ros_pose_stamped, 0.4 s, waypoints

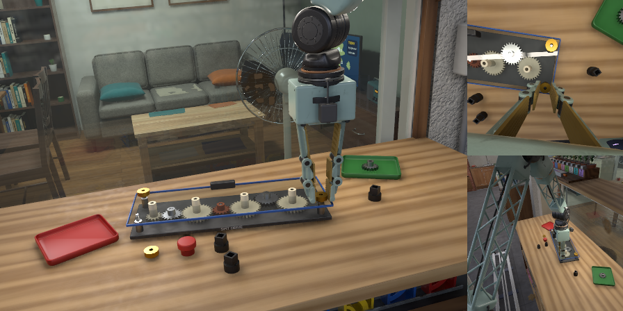R 556 412 70, -1 0 -100, -19 -98 0, 28. Base. Camera -227 786 495, 91 -22 -36, -26 -96 -7
pose: {position: {x: 0.5564, y: 0.4120, z: 0.0698}, orientation: {x: -0.996, y: 0.094, z: 0.003, w: 0.001}}
gripper: {position: 0.0276}
base: {forward: 0.0000, left: 0.0000, turn_left: 0.000}

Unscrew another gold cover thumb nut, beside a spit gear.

pose: {position: {x: 0.5570, y: 0.4129, z: 0.0699}, orientation: {x: -0.970, y: -0.243, z: 0.000, w: 0.002}}
gripper: {position: 0.0000}
base: {forward: -0.0001, left: 0.0001, turn_left: 0.000}
